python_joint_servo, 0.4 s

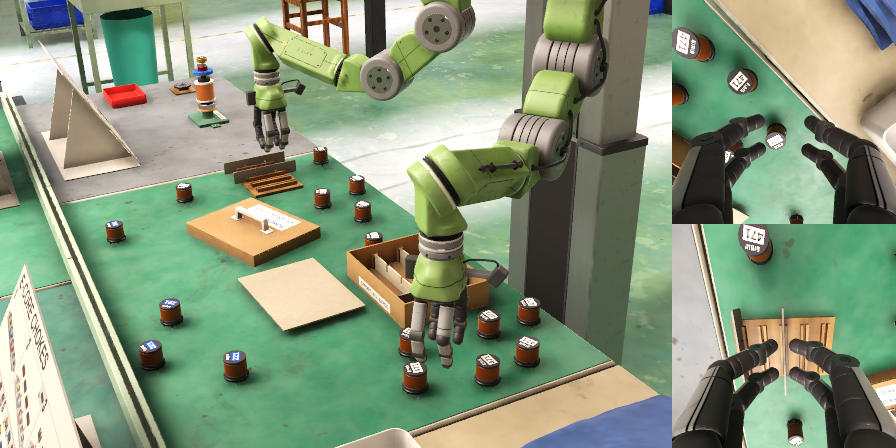R joints 51 -3 39 72 128 138 -14, 346 -525 90, 0 1 -100, 0 100 1, 12, tips 18 -14 147, 18 14 146, -18 14 146, -18 -14 146. L joints 30 -4 47 64 130 135 -37, 455 411 98, 0 0 -100, 73 68 0, 43, tips 18 30 147, 18 -29 146, -18 -29 146, -18 29 146. Torso joints 779. Base. Camera 999 1290 779, -37 -83 -43, -90 43 -5
right.servo_j([0.895, -0.053, 0.685, 1.251, 2.232, 2.413, -0.240])
right.gripper.move(0.012)
right.move_thumb(0.018, -0.014, 0.147)
right.move_index(0.018, 0.014, 0.146)
right.move_middle(-0.018, 0.014, 0.146)
right.move_ring(-0.018, -0.014, 0.146)
left.servo_j([0.521, -0.075, 0.813, 1.119, 2.264, 2.355, -0.644])
left.gripper.move(0.043)
left.move_thumb(0.018, 0.030, 0.147)
left.move_index(0.018, -0.029, 0.146)
left.move_middle(-0.018, -0.029, 0.146)
left.move_ring(-0.018, 0.029, 0.146)
torso.move(0.779)
base.move(0.000, 0.000, 0.000)

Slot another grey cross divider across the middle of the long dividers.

right.servo_j([0.895, -0.055, 0.680, 1.255, 2.235, 2.402, -0.242])
right.move_middle(-0.018, 0.013, 0.146)
left.servo_j([0.520, -0.078, 0.826, 1.118, 2.254, 2.370, -0.654])
left.move_index(0.018, -0.029, 0.147)
torso.move(0.776)
